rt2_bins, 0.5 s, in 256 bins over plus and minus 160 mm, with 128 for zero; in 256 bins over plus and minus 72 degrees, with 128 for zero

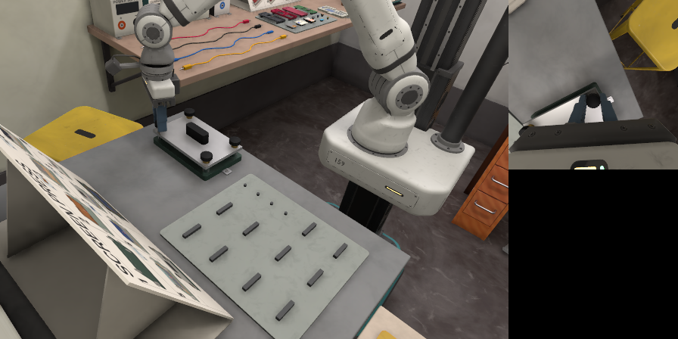R 490 -377 60, 0 0 -100, -43 -90 0, 25. Camera 943 222 544, -63 -44 -63, -64 76 11

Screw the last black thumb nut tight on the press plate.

0 129 128 128 128 128 126 162
